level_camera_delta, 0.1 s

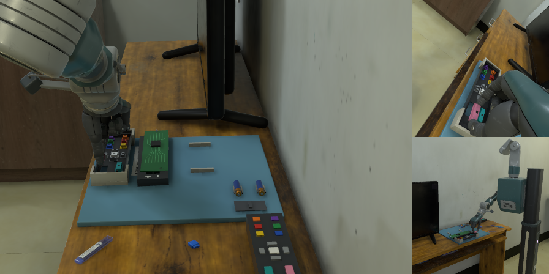R -193 451 993, -1 100 6, -6 -6 100, 13, tips 15 28 124, 15 68 125, 7 44 67, -10 41 60, -21 40 55. Base. Camera 516, 0 39 92, 100 1 0

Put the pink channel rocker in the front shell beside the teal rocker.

R499508518501507499487t500502499i500497499m500500500r500500500l500500500 B500500500
